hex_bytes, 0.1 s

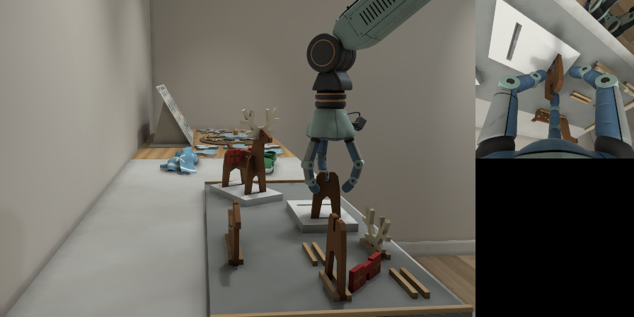R 180 214 869, 1 100 -4, 10 -4 -99, 46, tips 0 -23 147, 30 17 147, -31 18 147. Camera 322, 0 19 98, 100 0 0

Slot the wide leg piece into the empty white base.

800800800800800800ABD800800800800800800800800800
